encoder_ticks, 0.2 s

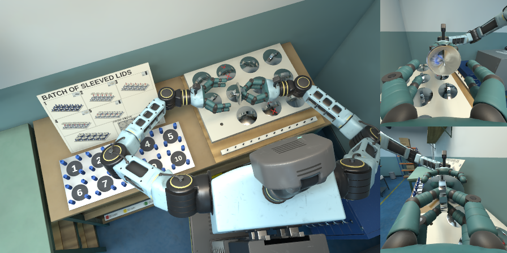R joints 37 46 -53 96 144 -51 0, 461 -26 1031, -1 100 -5, 100 1 1, 0, tips 18 -6 128, 19 3 129, -19 6 130, -19 -3 130. L joints 48 52 -68 95 160 -51 -12, 462 44 1030, -1 -100 -3, -100 1 0, 87, tips 19 52 131, 19 -52 131, -19 -52 131, -19 52 131. Torso joints 733. Base. Camera -45 227 2057, 36 -3 -93, -10 -100 0
2473,2574,1448,3144,3682,1463,2046,0,18,-6,128,19,3,129,-19,6,130,-19,-3,130,2593,2644,1276,3131,3873,1472,1914,87,19,52,131,19,-52,131,-19,-52,131,-19,52,131,733,0,0,2048

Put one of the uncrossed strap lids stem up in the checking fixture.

2449,2556,1462,3134,3704,1466,2020,0,18,9,121,19,-20,113,-19,-22,112,-19,24,111,2577,2629,1288,3123,3879,1472,1905,87,19,52,131,19,-52,131,-19,-52,131,-19,53,131,733,0,0,2048
